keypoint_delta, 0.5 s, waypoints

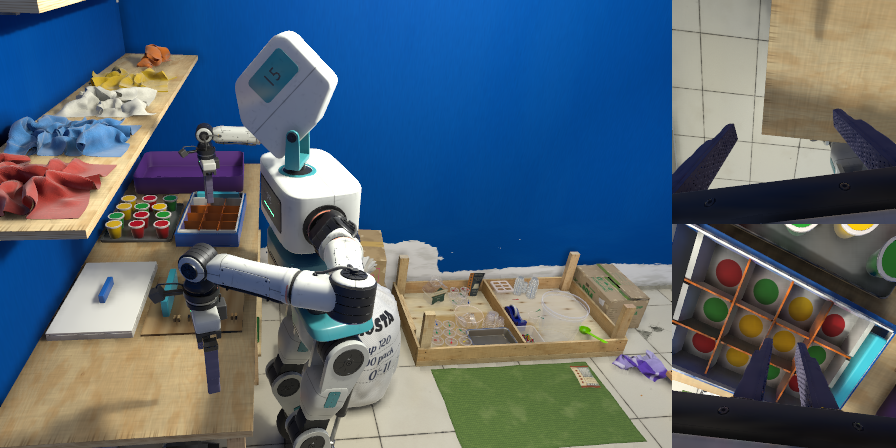R -448 854 1771, 0 100 0, -37 -1 93, 30. L -238 793 822, 0 100 0, -37 0 93, 128. Base. Camera 956, 2 47 88, 100 -5 0

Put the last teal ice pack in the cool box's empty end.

R490500309520500513481501485 L500501500500499500500500500 B500500500
